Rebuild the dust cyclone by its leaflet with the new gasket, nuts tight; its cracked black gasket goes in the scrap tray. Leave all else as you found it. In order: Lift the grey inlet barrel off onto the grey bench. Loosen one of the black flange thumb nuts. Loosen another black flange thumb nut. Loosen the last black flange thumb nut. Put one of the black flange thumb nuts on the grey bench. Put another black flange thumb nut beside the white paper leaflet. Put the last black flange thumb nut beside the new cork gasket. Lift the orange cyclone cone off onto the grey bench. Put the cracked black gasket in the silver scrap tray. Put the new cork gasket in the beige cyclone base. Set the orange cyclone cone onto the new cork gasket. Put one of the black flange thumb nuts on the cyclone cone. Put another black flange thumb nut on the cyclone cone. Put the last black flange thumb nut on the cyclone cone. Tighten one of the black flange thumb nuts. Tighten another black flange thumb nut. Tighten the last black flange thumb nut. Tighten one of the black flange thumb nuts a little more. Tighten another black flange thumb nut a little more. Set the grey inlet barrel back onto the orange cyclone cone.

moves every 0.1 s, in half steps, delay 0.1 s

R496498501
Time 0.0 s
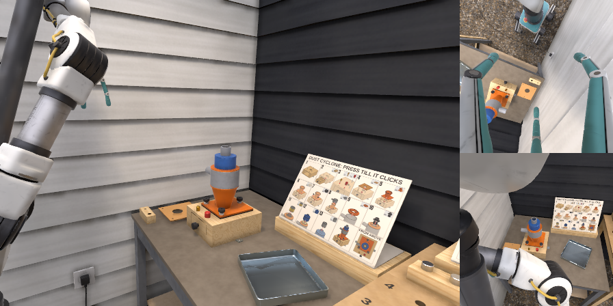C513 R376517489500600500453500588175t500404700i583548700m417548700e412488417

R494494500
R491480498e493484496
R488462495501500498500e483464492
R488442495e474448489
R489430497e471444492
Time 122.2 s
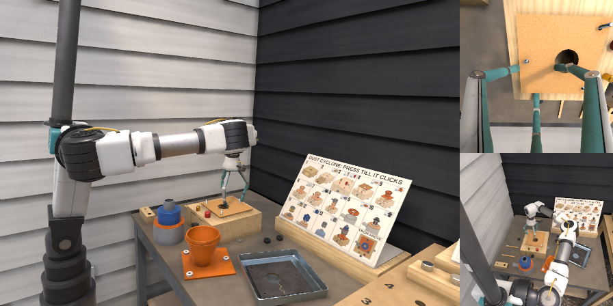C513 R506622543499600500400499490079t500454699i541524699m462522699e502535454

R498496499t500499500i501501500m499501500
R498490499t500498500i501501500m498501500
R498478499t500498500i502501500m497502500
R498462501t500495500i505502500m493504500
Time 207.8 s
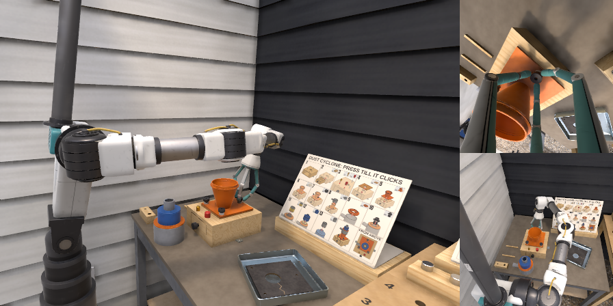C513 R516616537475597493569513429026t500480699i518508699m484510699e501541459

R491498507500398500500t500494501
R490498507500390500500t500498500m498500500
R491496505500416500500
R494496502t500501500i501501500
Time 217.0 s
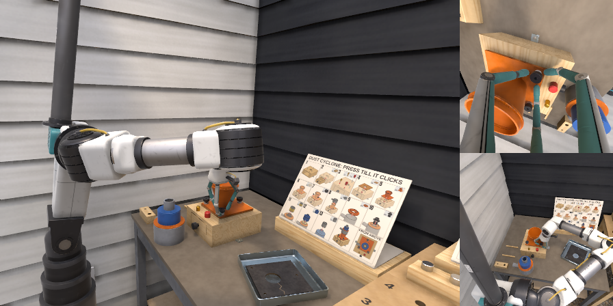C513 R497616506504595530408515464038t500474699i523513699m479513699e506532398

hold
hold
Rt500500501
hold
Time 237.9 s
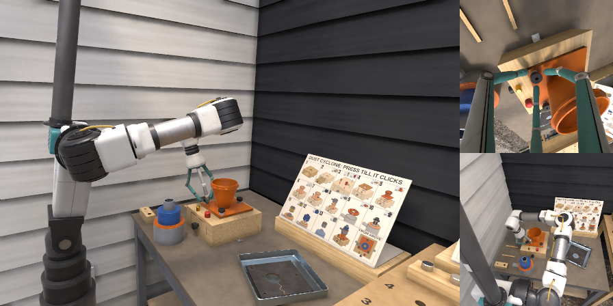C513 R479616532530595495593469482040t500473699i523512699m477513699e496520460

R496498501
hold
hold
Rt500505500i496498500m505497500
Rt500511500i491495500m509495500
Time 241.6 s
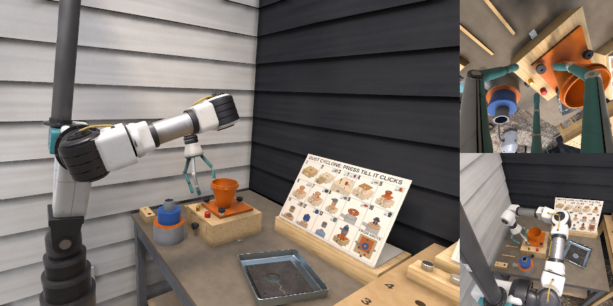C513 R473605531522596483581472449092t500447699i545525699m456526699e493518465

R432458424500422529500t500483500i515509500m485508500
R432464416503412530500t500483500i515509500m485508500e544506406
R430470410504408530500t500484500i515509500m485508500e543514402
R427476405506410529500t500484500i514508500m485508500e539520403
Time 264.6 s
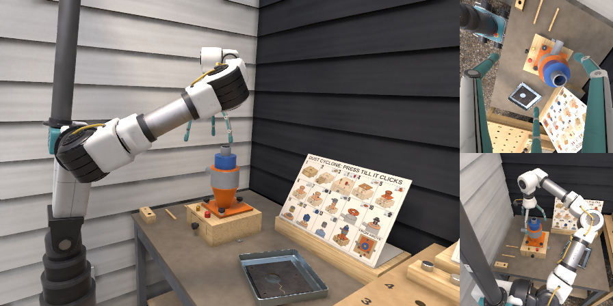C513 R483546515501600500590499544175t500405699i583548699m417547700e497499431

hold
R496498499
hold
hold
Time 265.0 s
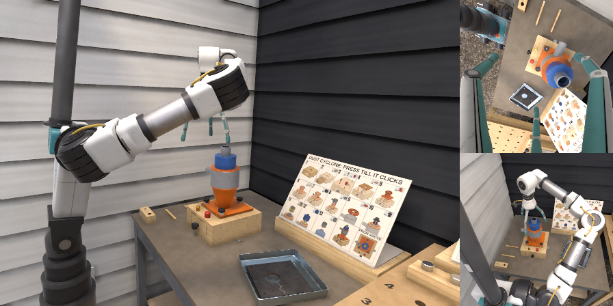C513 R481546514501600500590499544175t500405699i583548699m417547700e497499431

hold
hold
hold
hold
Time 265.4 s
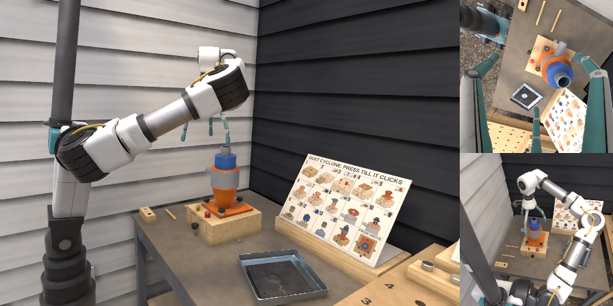C513 R481546514501600500590499544175t500405699i583548699m417547700e497499430

hold
hold
hold
hold
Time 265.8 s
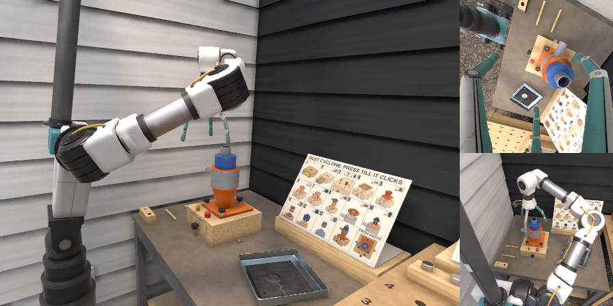C513 R481546514501600500590499544175t500405699i583548699m417547700e497499430

done
